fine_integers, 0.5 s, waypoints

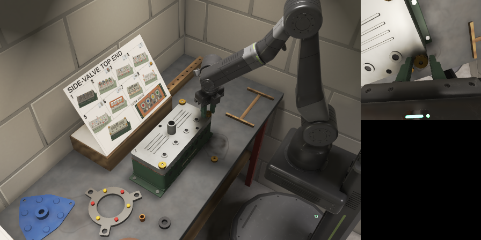R 455 94 156, 0 0 -100, -30 -95 0, 35. Base. Camera -27 996 1149, 39 -58 -71, -82 -57 0
45467,9401,15607,31026,-4750,13,3464,0,0,0

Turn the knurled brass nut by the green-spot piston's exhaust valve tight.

45452,9384,15559,31243,2938,2,3464,-3,5,0
